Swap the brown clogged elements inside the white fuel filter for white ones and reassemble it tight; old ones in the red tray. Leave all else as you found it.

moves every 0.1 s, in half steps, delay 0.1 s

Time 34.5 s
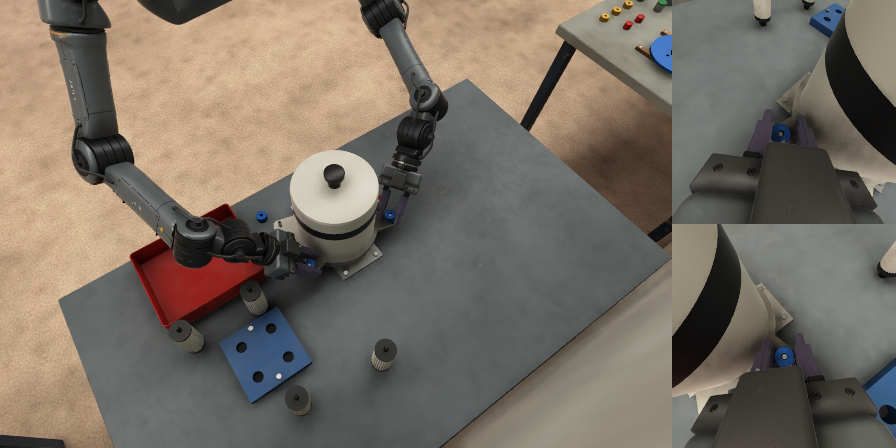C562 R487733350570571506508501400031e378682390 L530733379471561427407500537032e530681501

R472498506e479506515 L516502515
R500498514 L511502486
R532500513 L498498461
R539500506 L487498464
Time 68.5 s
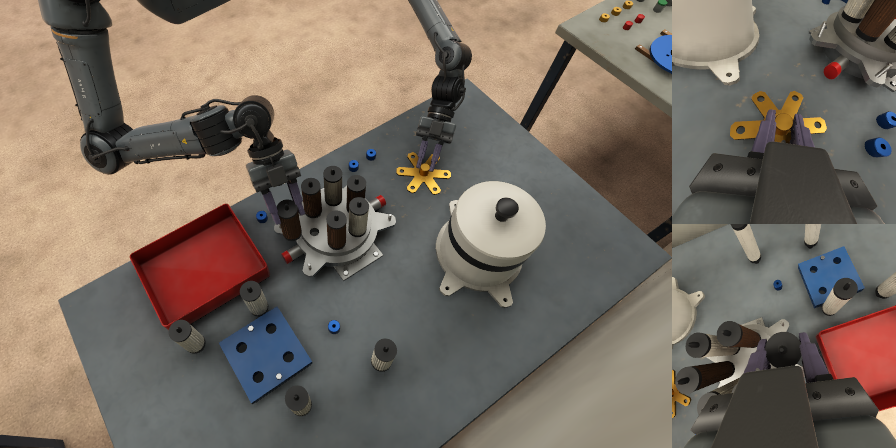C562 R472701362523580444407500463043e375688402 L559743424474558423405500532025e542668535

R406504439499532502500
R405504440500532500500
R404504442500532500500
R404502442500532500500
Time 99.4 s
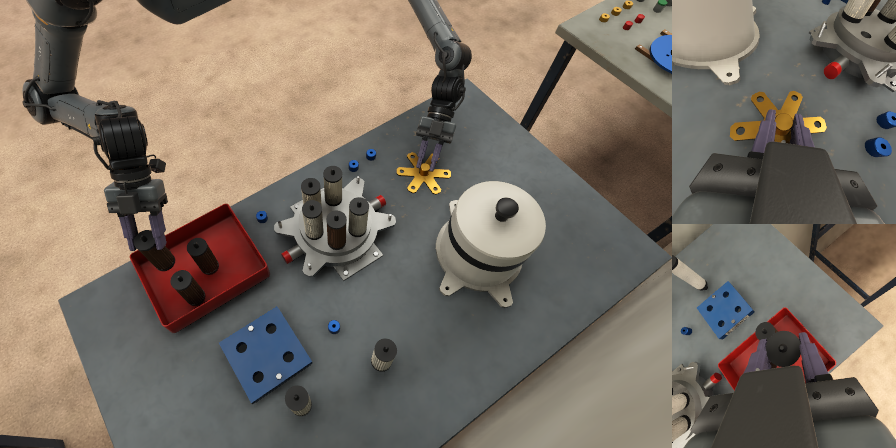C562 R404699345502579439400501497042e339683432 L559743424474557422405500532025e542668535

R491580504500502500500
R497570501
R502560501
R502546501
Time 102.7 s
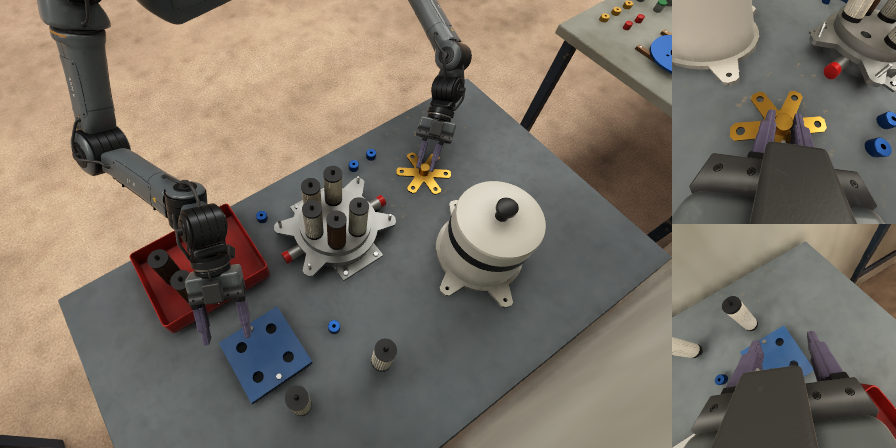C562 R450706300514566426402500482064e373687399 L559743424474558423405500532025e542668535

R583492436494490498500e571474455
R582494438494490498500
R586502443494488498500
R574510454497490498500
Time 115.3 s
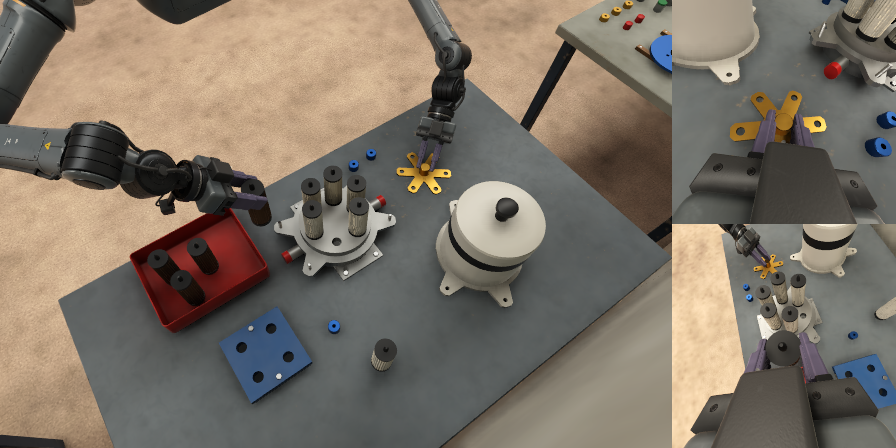C562 R459680366563571532546499411042e348640367 L559743424474557422405500532025e542668535

R402542516500470500500
R402540514500472500500
R399536510499474502500
R398534504499476502500
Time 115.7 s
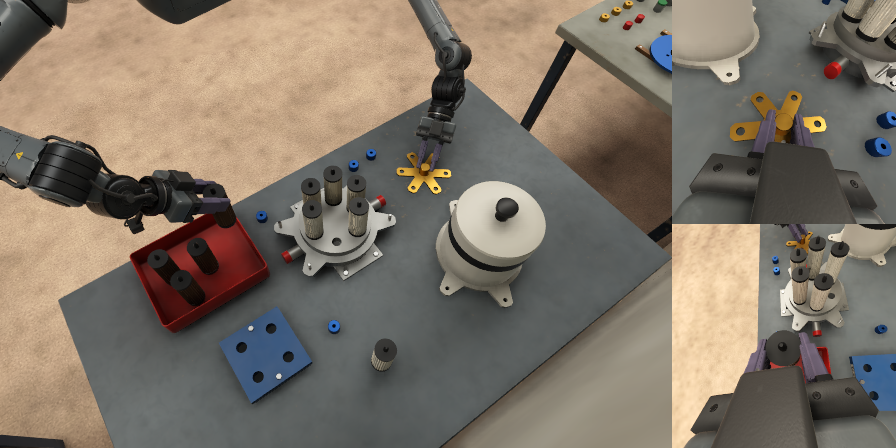C562 R437689370554571545565500424042e336633372 L559743424474557422405500532025e542668535

R398530500500478500500
R397528494500480500500
R415540492500484500500
R449562494500490500500
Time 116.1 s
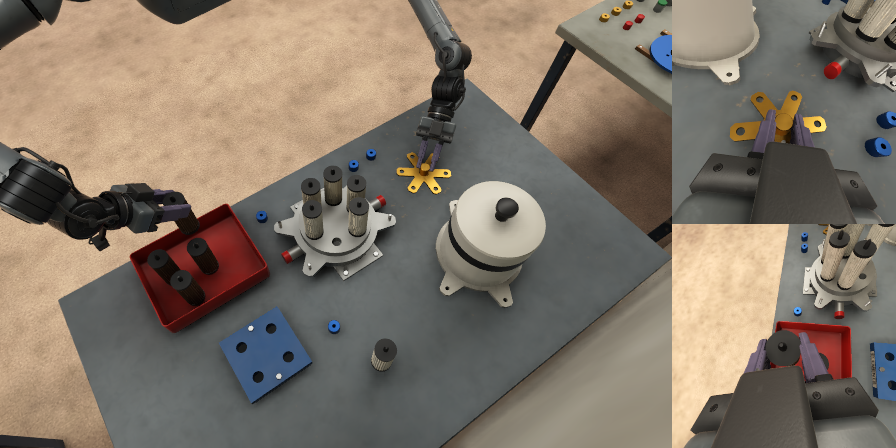C562 R415696369546571553576499435042e328623377 L559743424474557422405500532025e542668535

R481578497
R494582498
R500572500
R500560500
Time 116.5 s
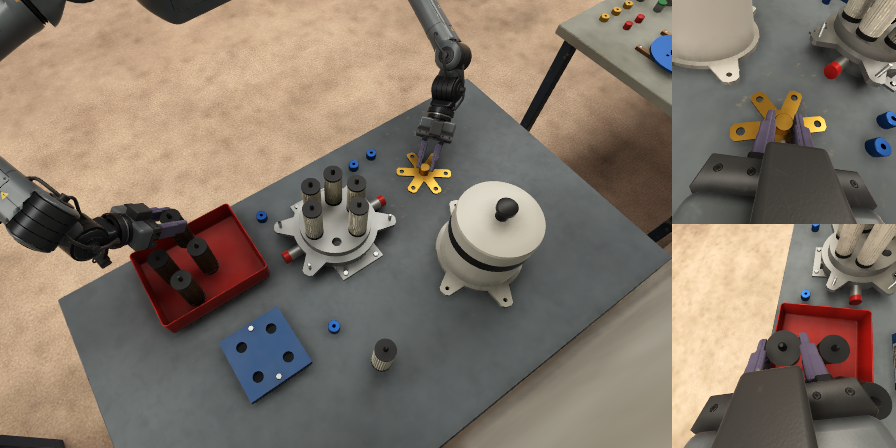C562 R411712369545571555578499437042e329629376 L559743424474557422405500532025e542668535

R500546500
R501530498
R499516497
R498506499
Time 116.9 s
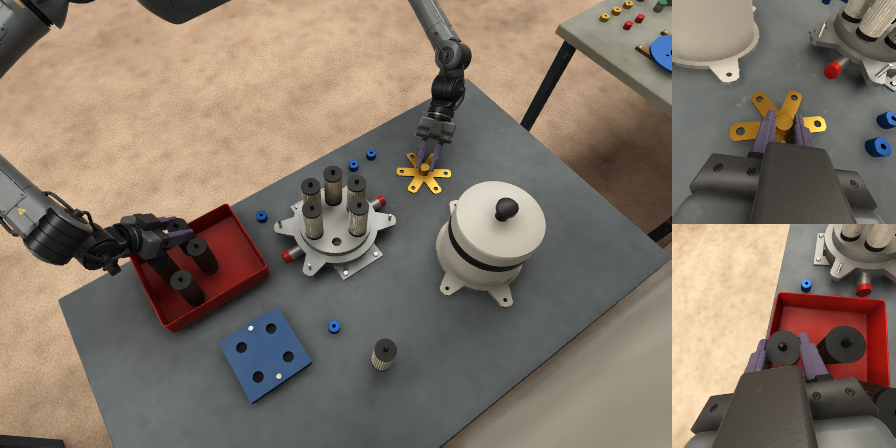C562 R411721369544571554578499437042e332635376 L559743424474558422405500532025e542668535

hold
hold
R499506502499500502521
hold
hold
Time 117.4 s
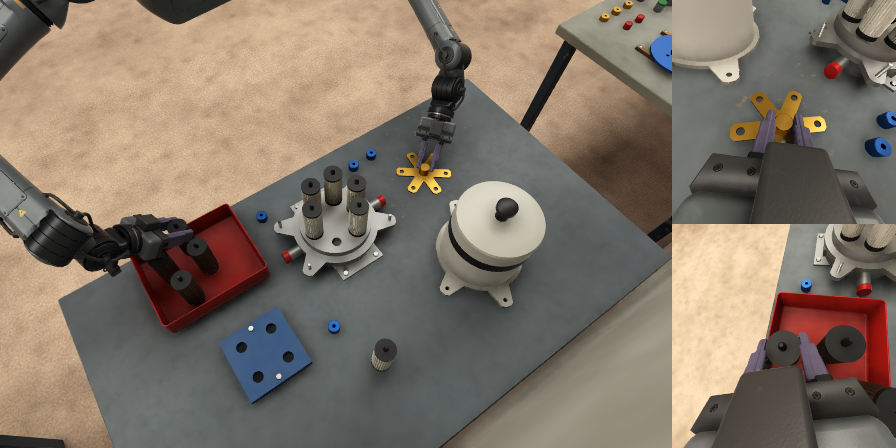C562 R411721368544571555578500437042e333636376 L559743424474557422405500532025e542668535

hold
hold
hold
hold
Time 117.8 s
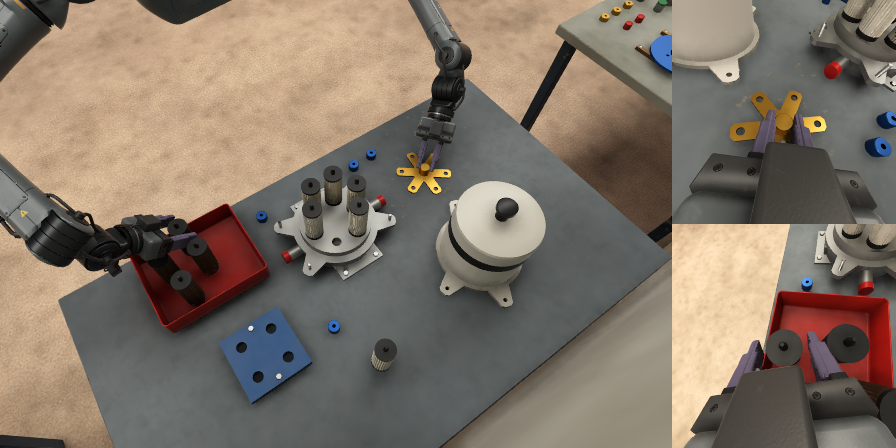C562 R411722369544571555578500437063e333636376 L559743424474557422405500532025e542668535

hold
R499486497
R496464495
R501446487500504500500
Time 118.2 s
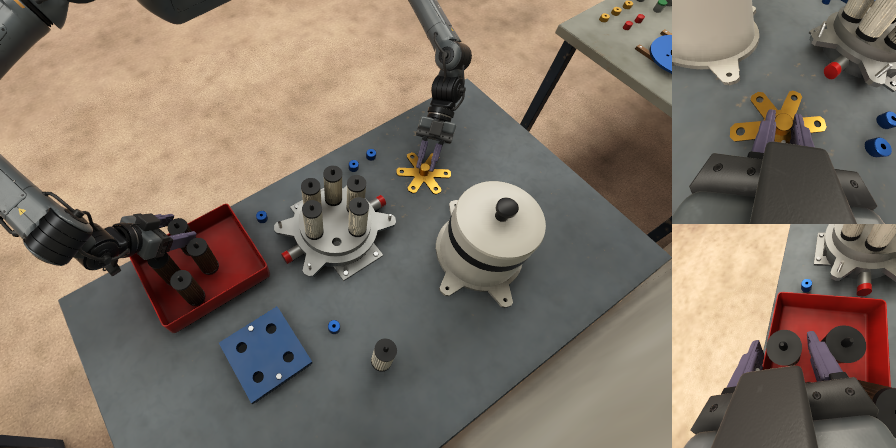C562 R411720368544571554578500437063e332635376 L559743424474557422405500532025e542668535

R513436480500508500500
R537442467501516498500
R568460453501526498500
R589476445501534498500
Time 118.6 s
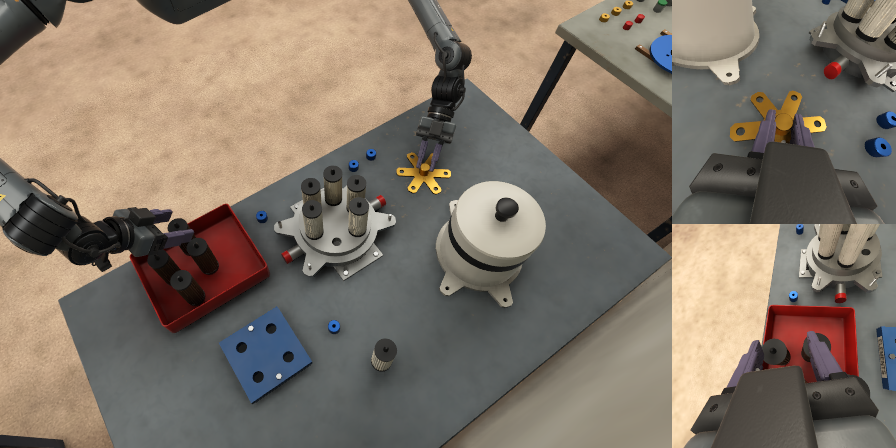C562 R416707362549571550572499430063e330630376 L559743424474557422405500532025e542668535

R596484445502536497500
R595490447502536497500
R594494448501536498500
R594496448501536498500
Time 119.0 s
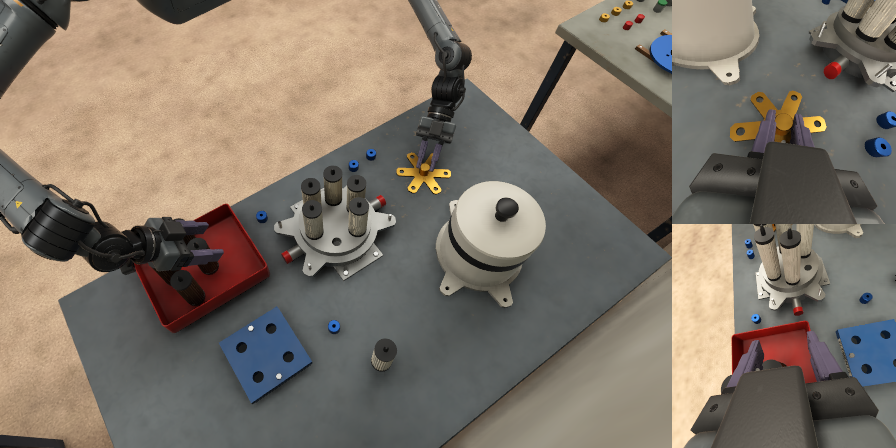C562 R437704350562570536550500414063e337638373 L559743424474558423405500532025e542668535

R593498450501538498500e542534489
R592498452499538497500
R589500452499536497500
R589502452499536497500
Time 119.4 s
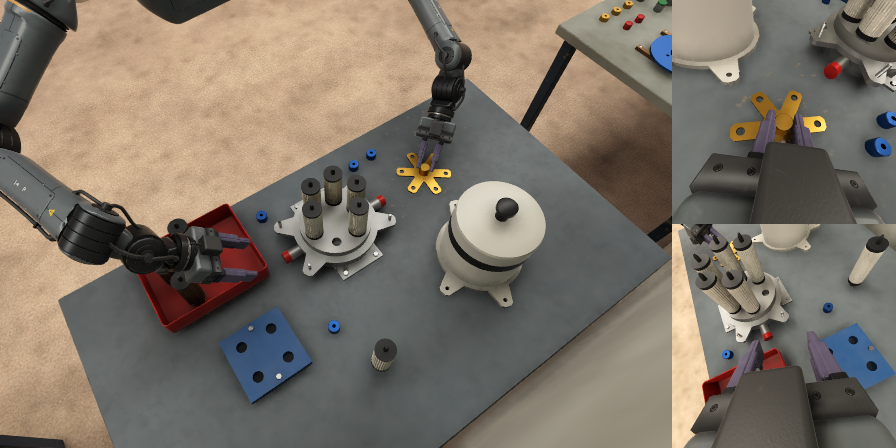C562 R458704339571568518525500403063e347646371 L559743424474558423405500532025e542668535

R588502451499538497500
R588502451499538497500
R585504452499536497500
R585504452499536497500
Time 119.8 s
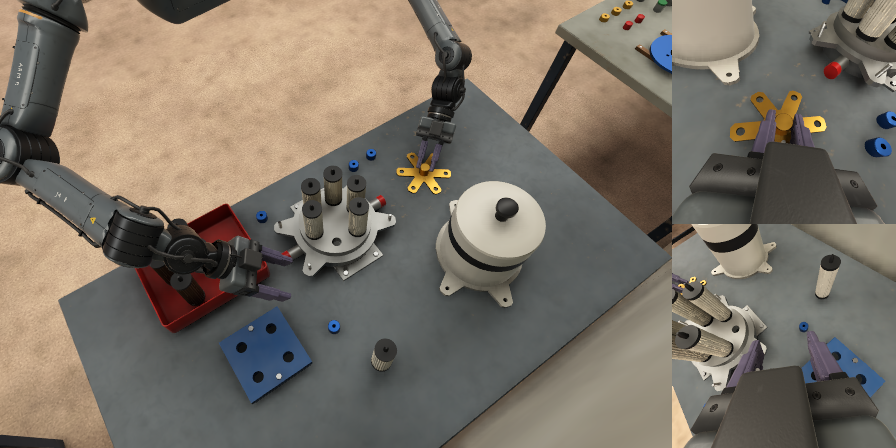C562 R477704329574567498497500400063e360654369 L559743424474558423405500532025e542668535

R580504451498536499500
R579502453498536499500
R578504452498538499500
R576506451498538499500
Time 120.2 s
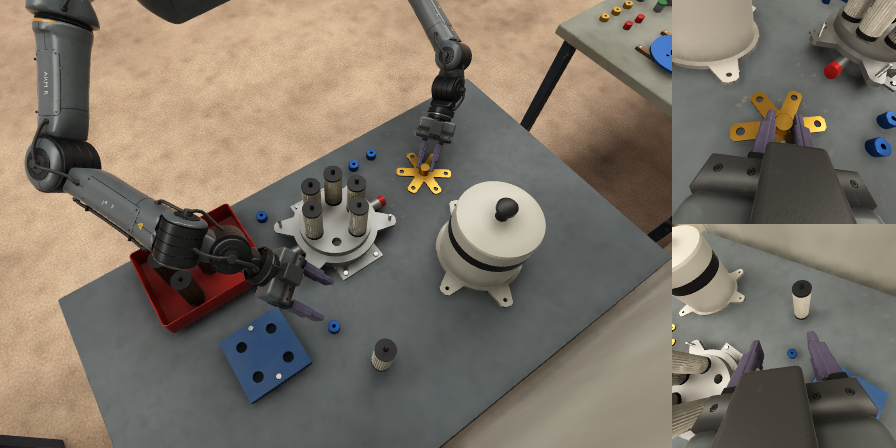C562 R495704318572566478470501405063e377660369 L559743424474558423405500532025e542668535

R576504451498536499500
R570502452498536499500
R566504452497536498500
R557508455497532498500
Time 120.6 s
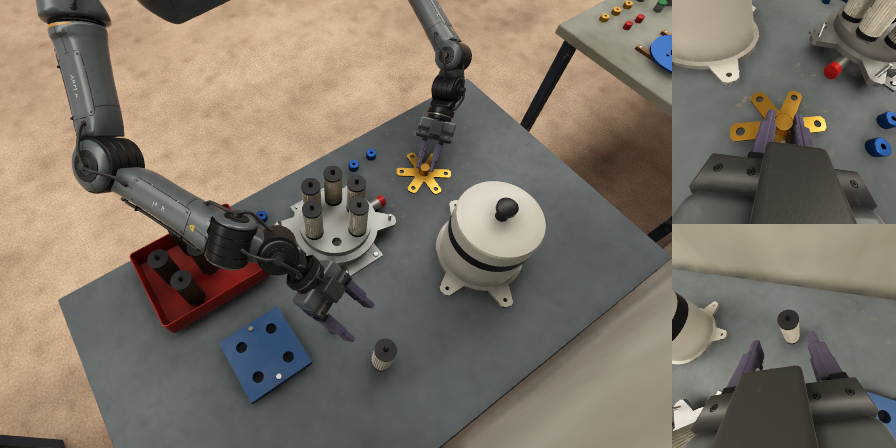C562 R511705307564565458445501417063e396662370 L559743424474558423405500532025e542668535

R542512463498524499500
R526512474497516501500
R509508486
R499504497
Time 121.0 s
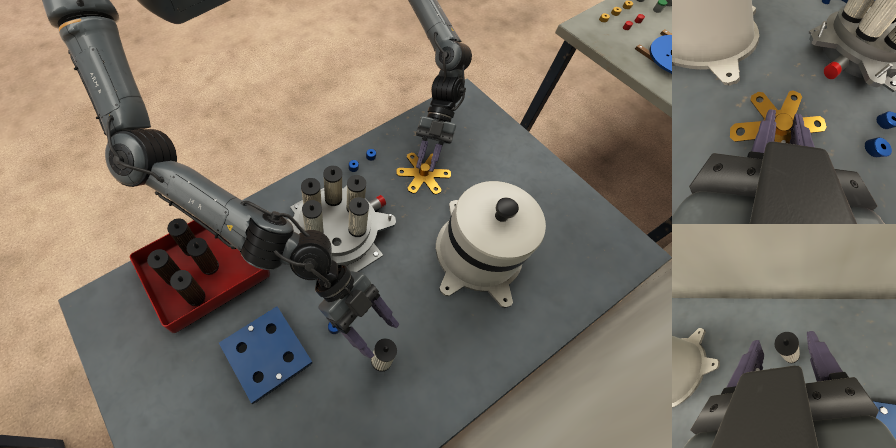C562 R520707300557563448432501426063e411660373 L559743424474558423405500532025e542668535

hold
hold
R506524494
R514548490502500501500
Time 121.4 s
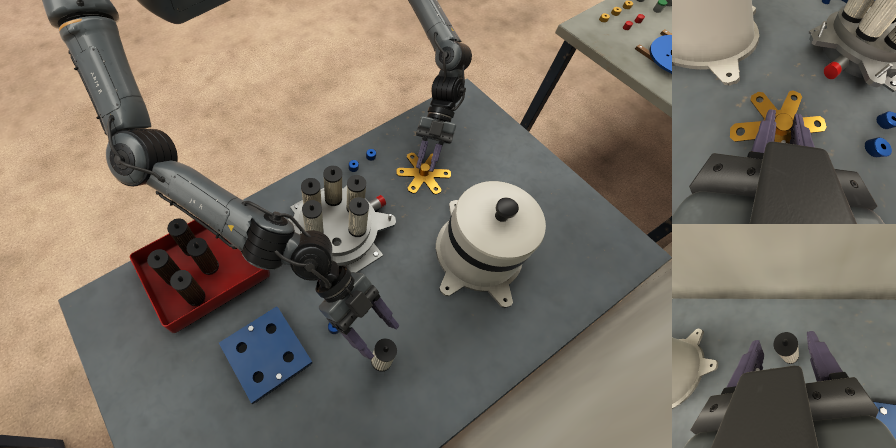C562 R520708300557563448432500426063e411660373 L559743424474558423405500532025e542668535

R517556487
R516550486
R509542489
R507526493
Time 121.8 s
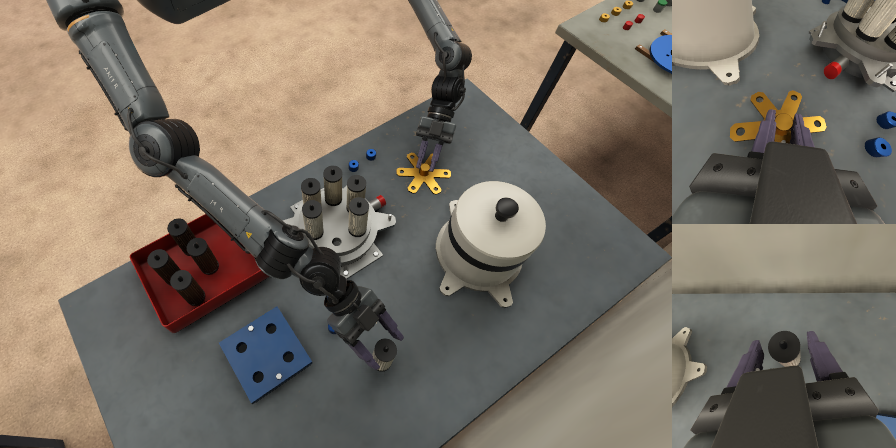C562 R523719297557564448432500426063e422657376 L559743424474558423405500532025e542668535

R502512497
hold
hold
hold
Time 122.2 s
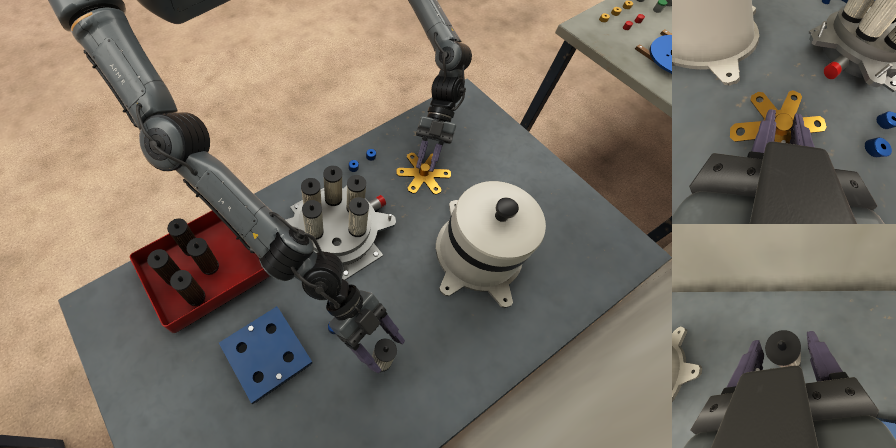C562 R524722297557564448432500426063e427655378 L559743424474558423405500532025e542668535

R500500500500500500460
R500500500500500500460
R500500500500500500460
hold
R500500500500500500460
R500500500500500500490
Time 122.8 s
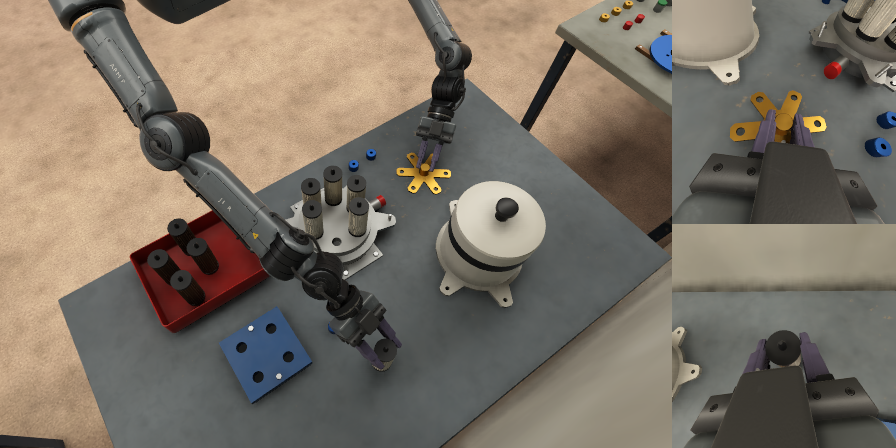C562 R524722296557564448432500426043e427655378 L559743424474558423405500532025e542668535

R500496500500500500490
R500476500500500500490
R497458505500498500500
R485464528500494500500e431526475
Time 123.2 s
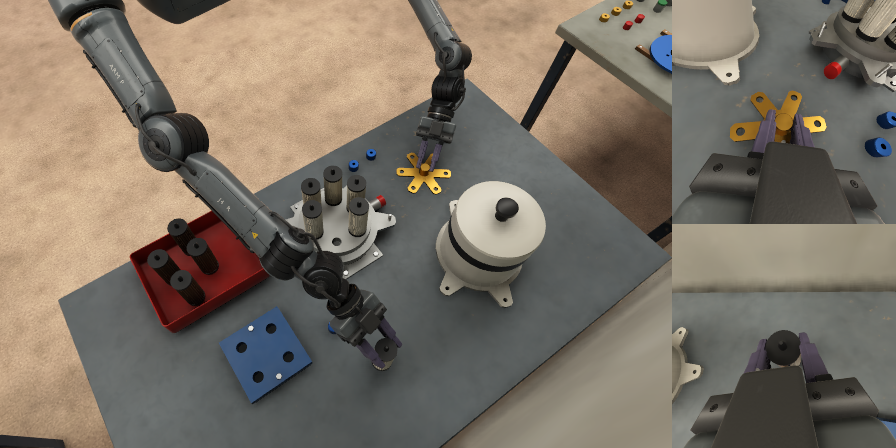C562 R524720297557564448432500426042e426655377 L559743424474558423405500532025e542668535

R472480556500488500500
R464492579500484500500
R463492592500480500500
R465492601500478500500
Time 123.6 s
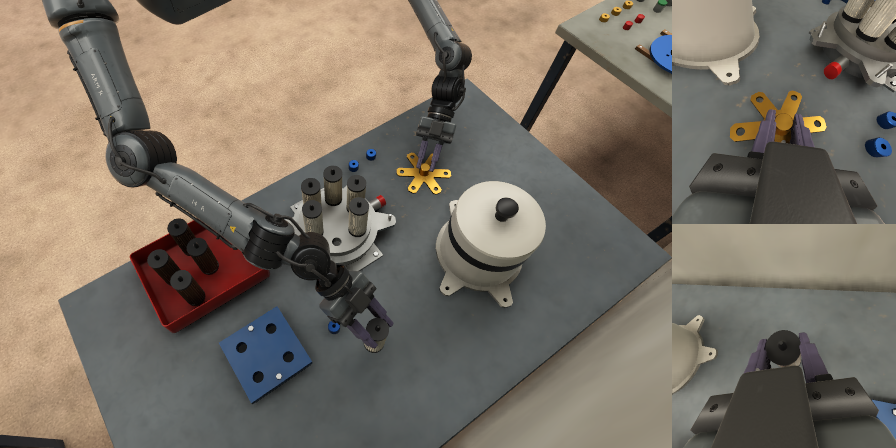C562 R519714307560564452438500422042e408663374 L559743424474558423405500532025e542668535

R468490600500480500500
R469486601501480498500e430514503
R468484600501478498500
R468480600502478501500
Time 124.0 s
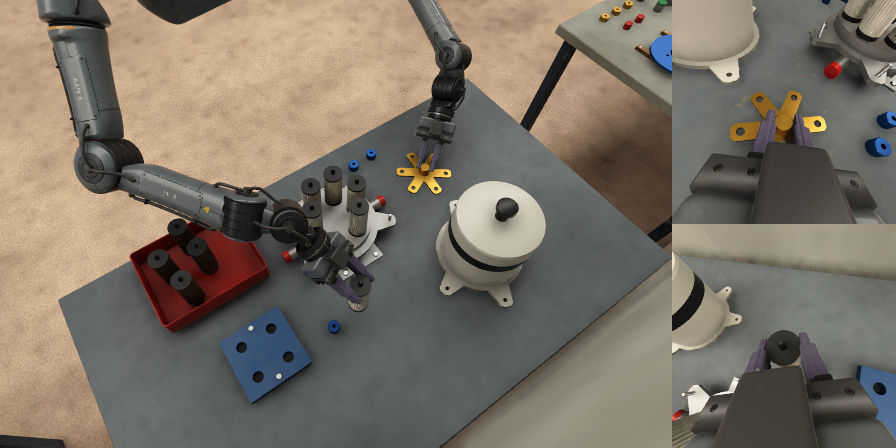C562 R512711329567564462451500413042e390669375 L559743424474558423405500532025e542668535

R470476600502480501500
R474472597500480500500
R474474594500480500500
R476482579500484500500
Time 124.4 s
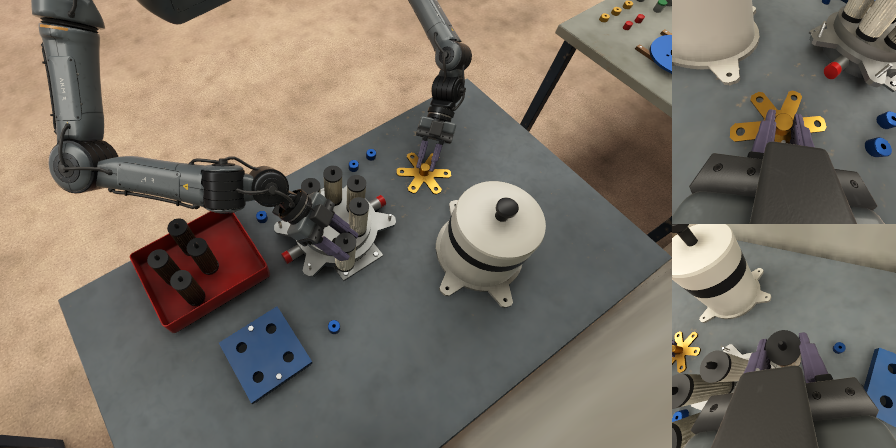C562 R505706351572564473465500406042e378670376 L559743424474558423405500532025e542668535

R482496559501488498500
R489504533501492498500
R496502514
hold
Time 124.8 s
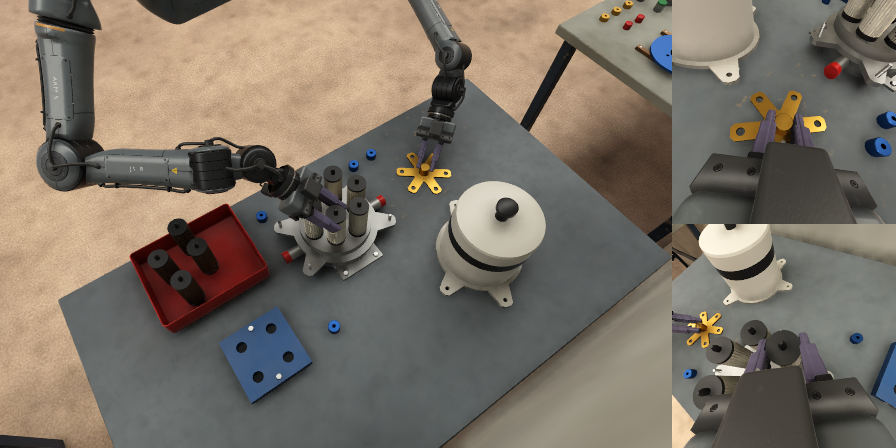C562 R501705365574564480474500404042e372671378 L559743424474558423405500532025e542668535

hold
R499510497
R499518497
R499522497
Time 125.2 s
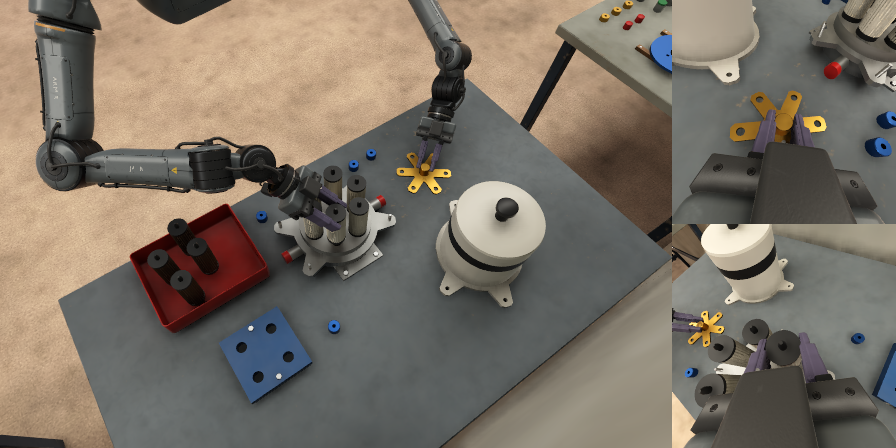C562 R501705365574564480474500403042e372671378 L559743424474558423405500532025e542668535

R500520500e497500501
R499522502
R498520499
R500514500
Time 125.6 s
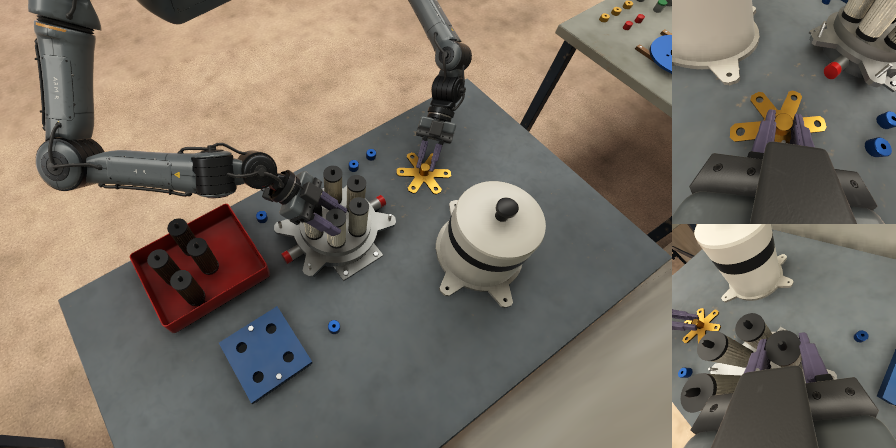C562 R501710365574564480474500403042e372671379 L559743424474558423405500532025e542668535

hold
hold
R498502499500500500510
hold
hold
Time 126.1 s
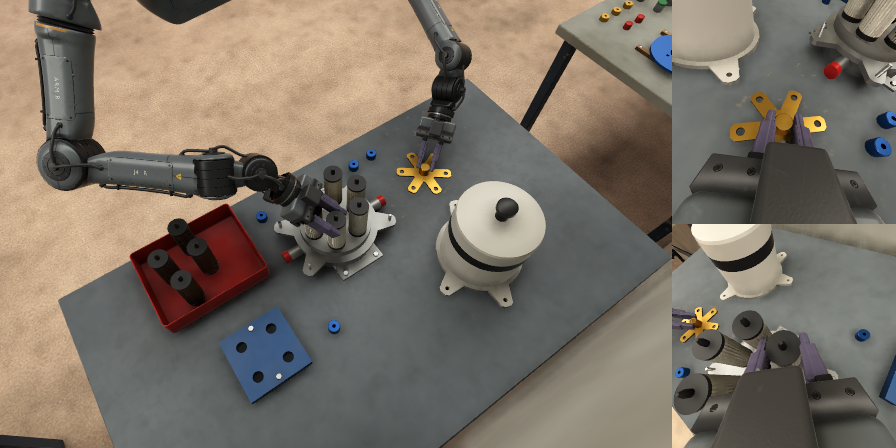C562 R501711365574564480474500403042e372672379 L559743424474558423405500532025e542668535

hold
R500502500
hold
R500496500 L498498499
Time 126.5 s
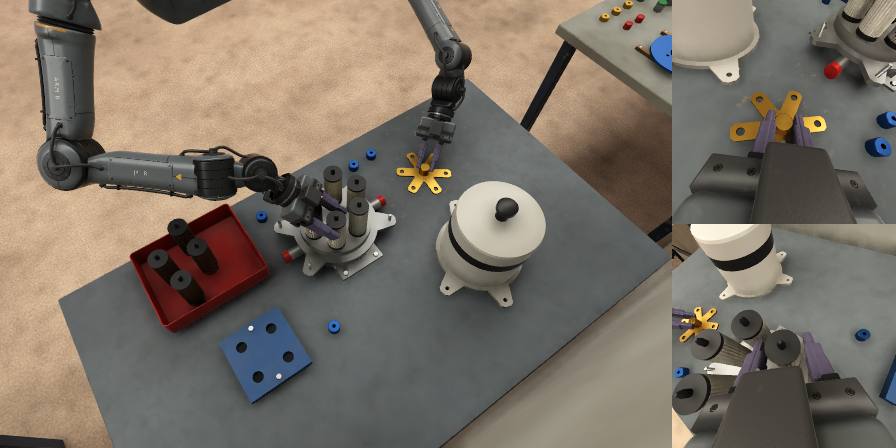C562 R501712365574564480474500403052e372672379 L559743424474558423405500532025e542668535

R498478499 L498476499
R498458499 L499450494
R496446495498500499500 L498428477500504500500
R487446487 L491416461500508500500
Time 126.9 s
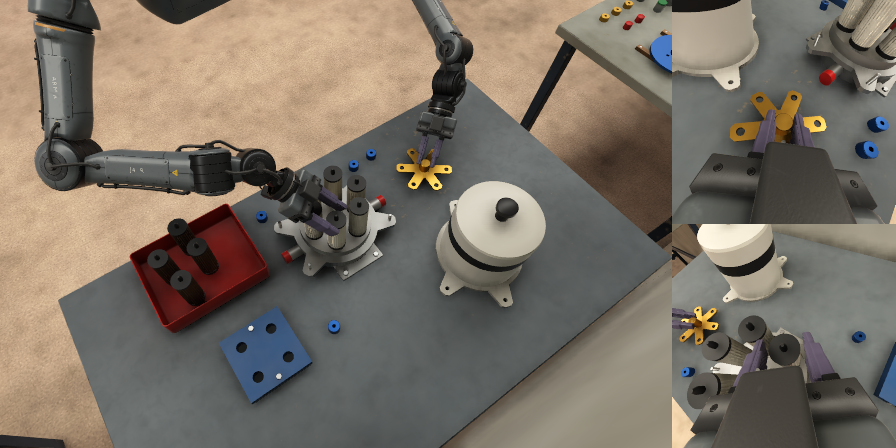C562 R501706365574564480474500403052e372671378 L558736423474558423405500532025e543666537

R465452469499504497500 L482410451498510499500
R447458450499506494500 L470412446497512501500
R434468440498506492500 L460416447499514502500
R434474432498506492500 L453418447500514500500
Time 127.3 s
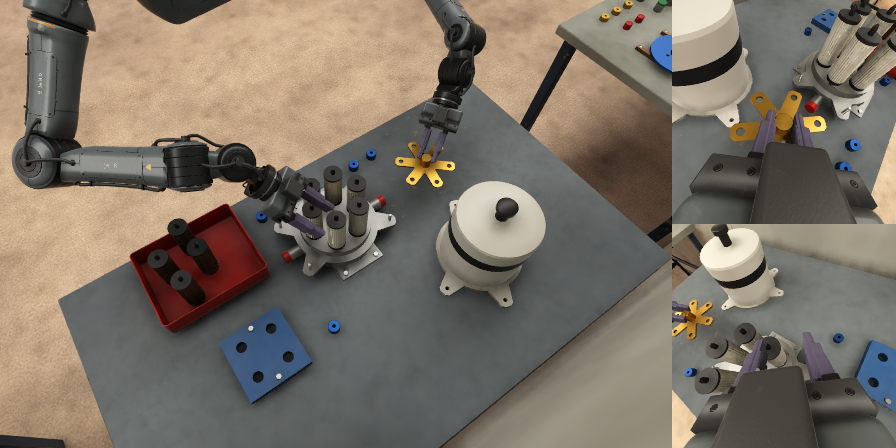C562 R492695357576561477471500404052e365666375 L553717412468558425408500540025e548663533

R436478429497506493500e435456494 L447422445500514500500
R437480427497506493500e438454497 L440428446500514500500
R438480426499508494500e445456501 L430434446499516502500
R439482424499508494500 L423442449499516502500
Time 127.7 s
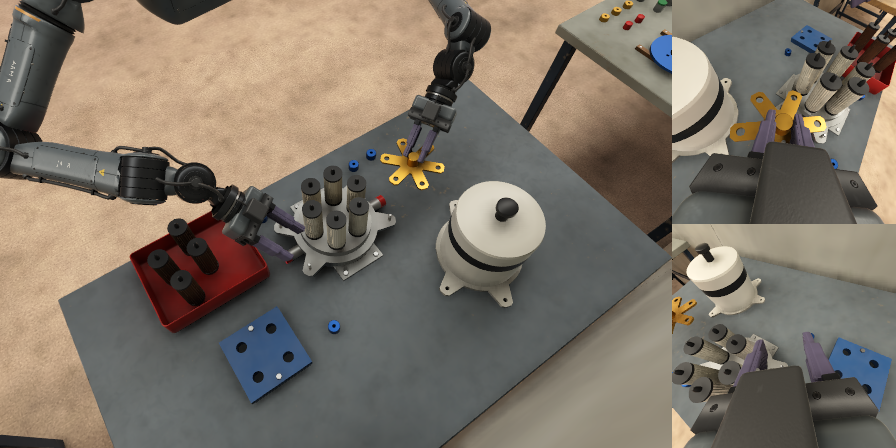C562 R478691341577557472466500406052e350657375 L541701400460558429413500549025e551661523

R440484422499508494500 L420454450500514500500
R442484423498508496500 L413462450500514500500
R443482426498506496500 L407474453500514500500
R448480429498506496500 L406484455499512502500
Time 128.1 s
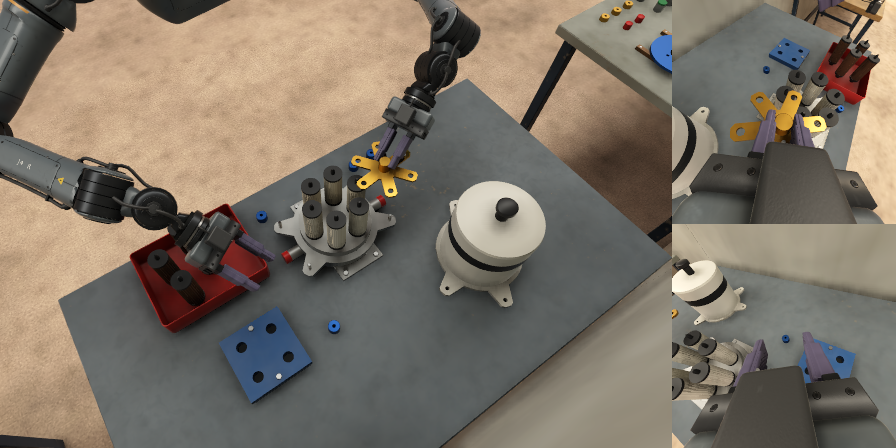C562 R464687324578554467461500408052e341648375 L522691389452558434419500559025e550662510

R460478447499506497500 L404498461499510502500
R476474466 L408512466500510500500
R489484484500502500500 L429524474500508500500
L454528483
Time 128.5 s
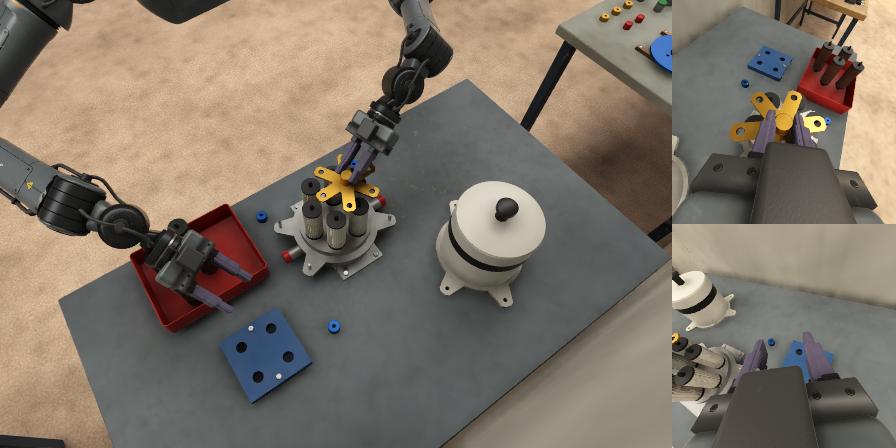C562 R457682314577552464458500409052e337642375 L502692381447558438424500565025e545665497

L478518493500502500500
hold
L503500499
hold
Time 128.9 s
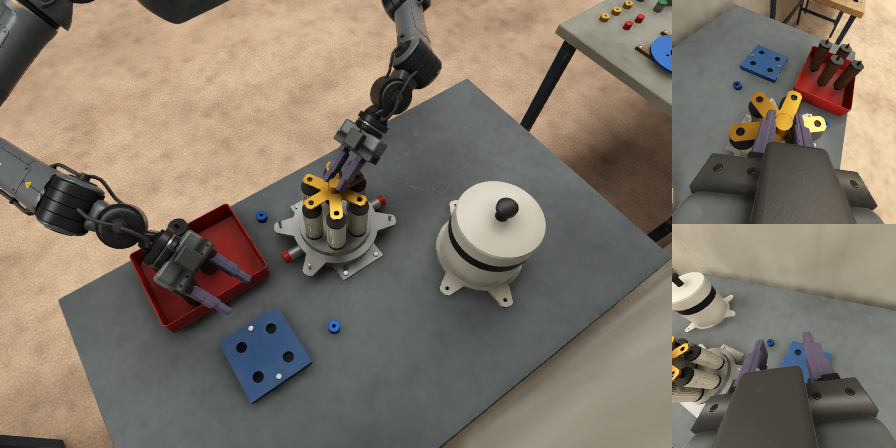C562 R457682314577552464458500409052e337642375 L497695380446558439425500566025e542667494

hold
hold
L502504501
L501512503497498501500
L501516503
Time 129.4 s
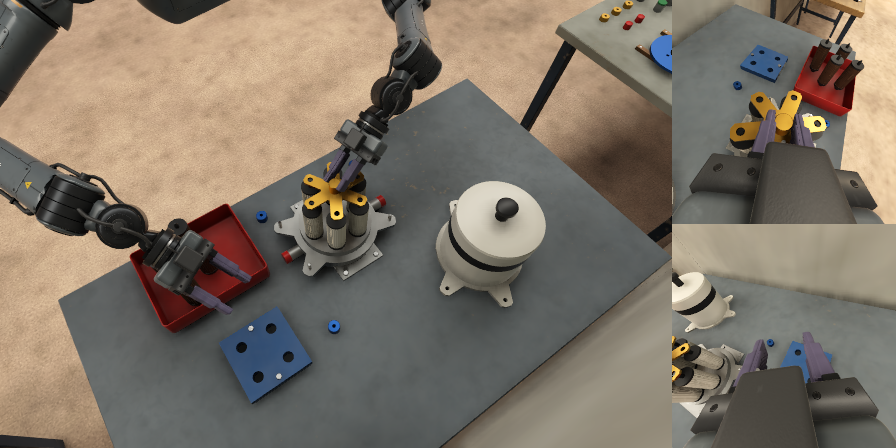C562 R457682314577552464458500409052e337642375 L498696380446558439425500566025e542667494

L500516500
L501516498
L500516500
L500510500
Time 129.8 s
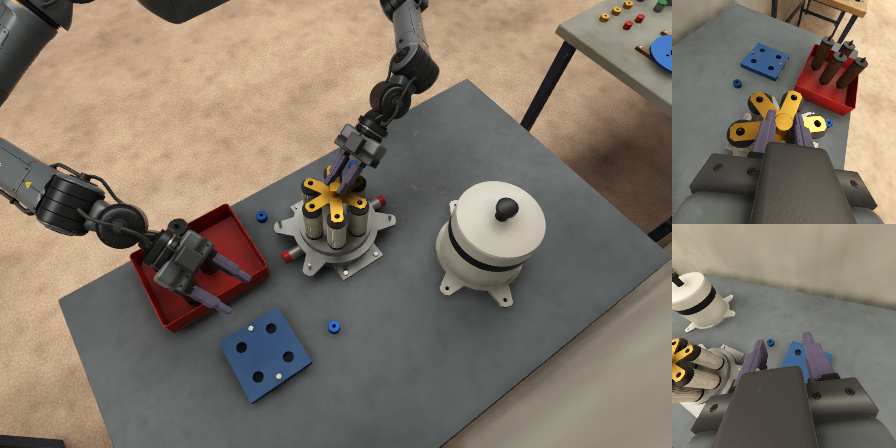C562 R457682314577552464458500409052e337642375 L498700380446557438425500566025e541669496

hold
hold
L500502500501500498540
L500502500501500498540
L500502500500500500540
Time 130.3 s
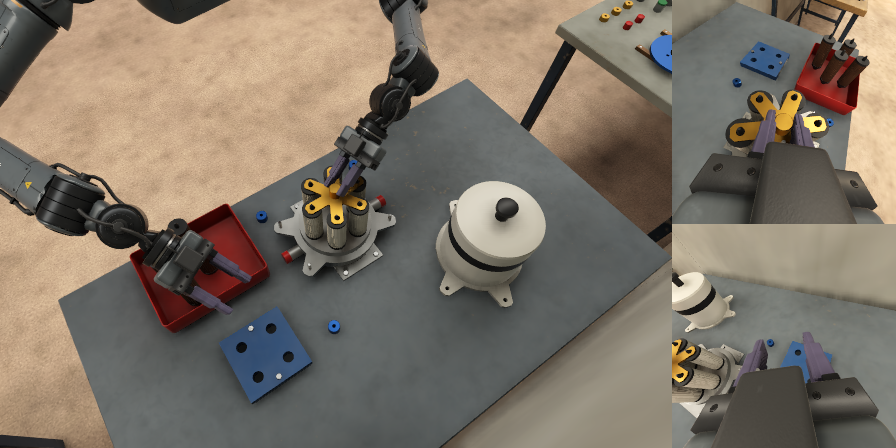C562 R457682314577552464458500409052e337642375 L498701380446557438425500566025e541669496

L500502500500500500540
L500502500500500500540
L500500500500500500531
hold
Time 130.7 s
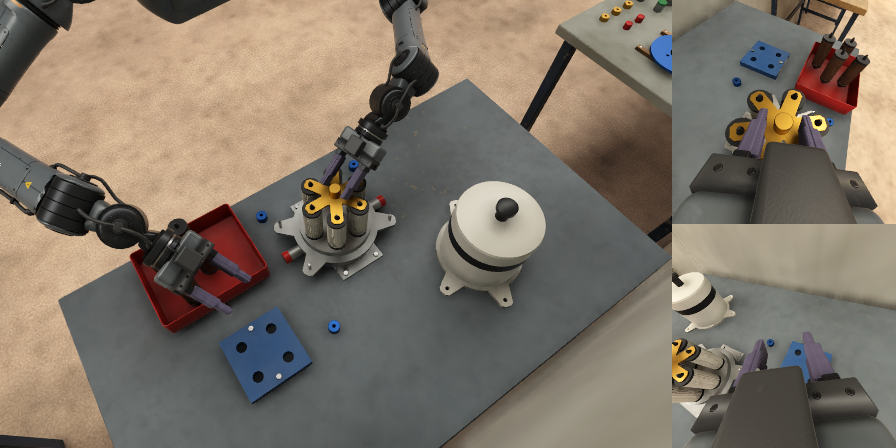C562 R457682314577552464458500409052e337642375 L498701380446557438425500566054e541669496

hold
hold
hold
hold
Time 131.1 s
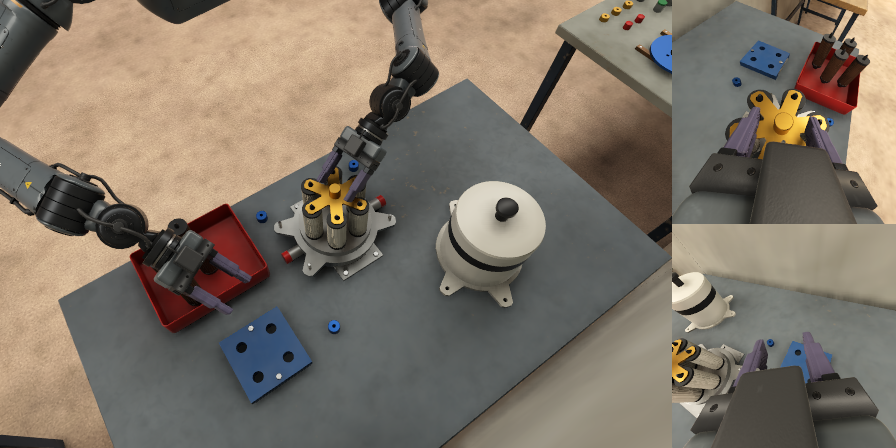C562 R457682314577552464458500409052e337642375 L498701380446557438425500566070e541669496

hold
L502488504
L506468509
L518456509500498500500
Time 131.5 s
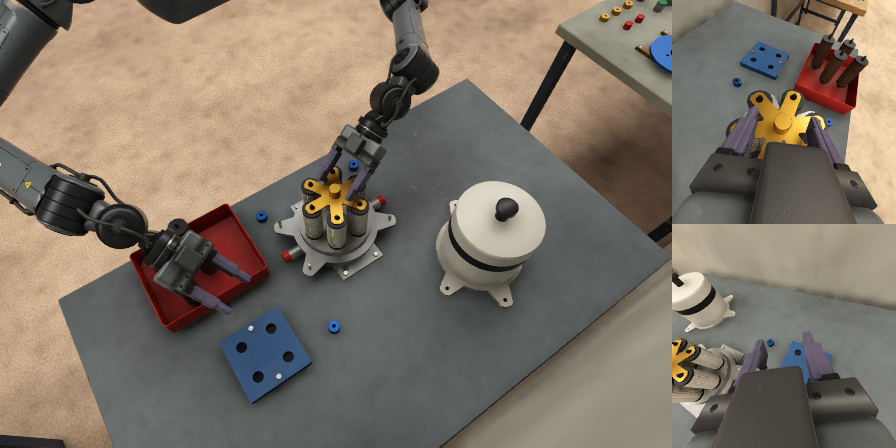C562 R457682314577552464458500409052e337642375 L498699380446557438425500566070e541669496

L531456508501496498500
L554464501501492498500
L579480495500484500500
L596488490500478500500
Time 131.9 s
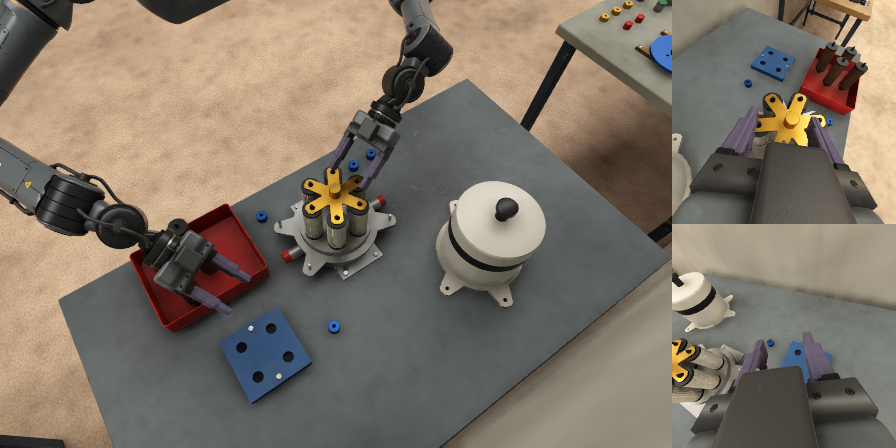C562 R457682314577552464458500409052e337642375 L507691381450558436421500562070e545665498

L602494489500478500500
L603494487500476500500
L605496488500474500500
L605494488499474502500
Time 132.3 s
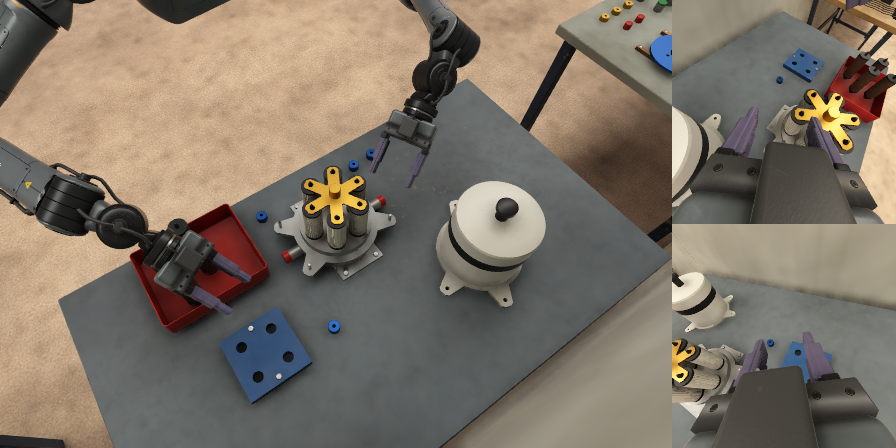C562 R457682314577552464458500409052e337642375 L530689379462558428412500547070e549662501

L602494489497474501500
L603494487497472501500
L605494488497472501500
L606494486496472500500
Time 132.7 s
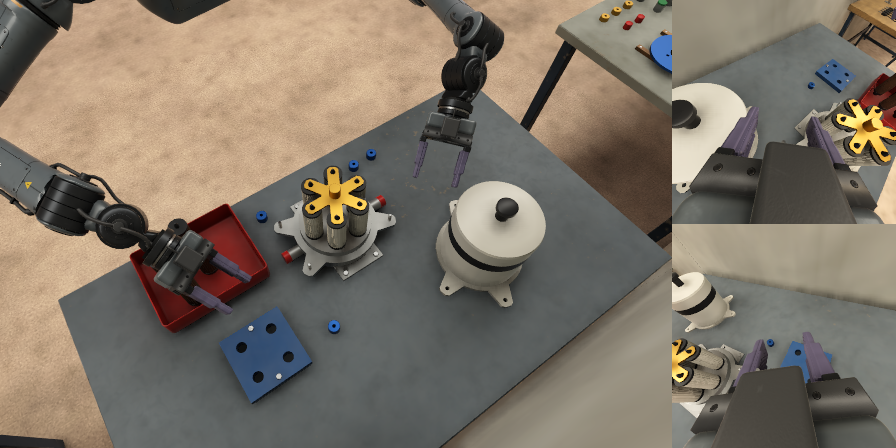C562 R457682314577552464458500409052e337642375 L552688376477556421404500528070e551660502

L605494488496470500500
L601496486494470501500
L598498484493470500500
L583504484493474500500
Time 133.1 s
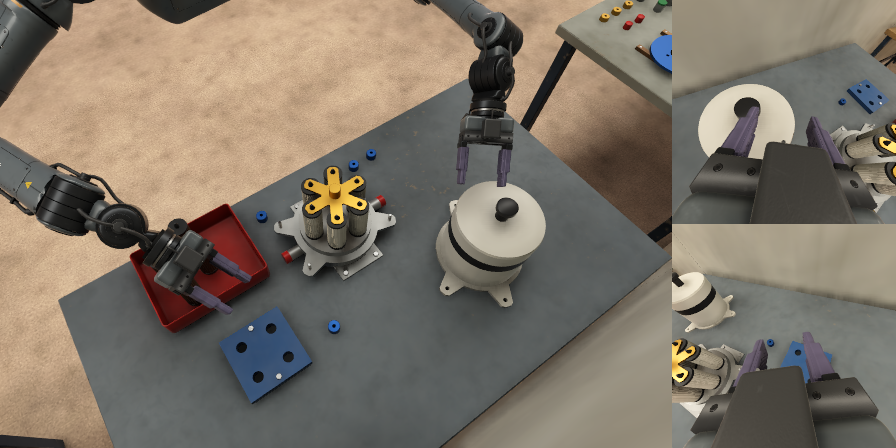C562 R457682314577552464458500409052e337642375 L575687373494553415400500506070e551658501

L560512483496482500500
L534512484498488499500
L513506491498494499500
L503502499
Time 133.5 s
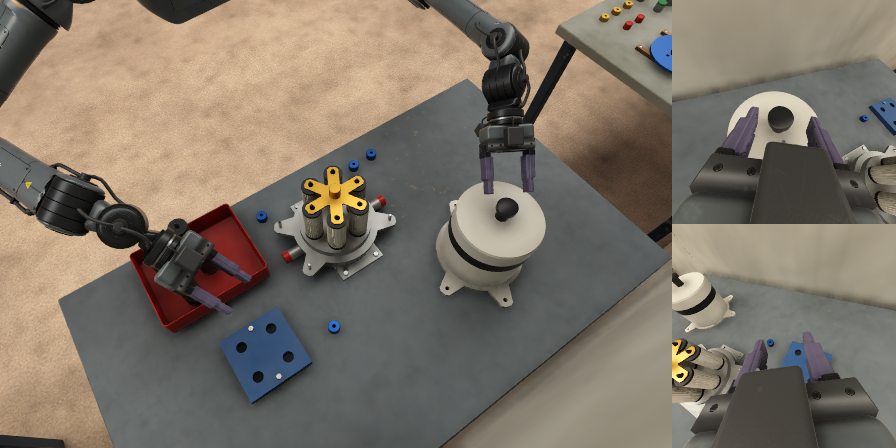C562 R457682314577552464458500409052e337642375 L587689369505550414400500494070e551658497

hold
hold
L500516486
L501532472
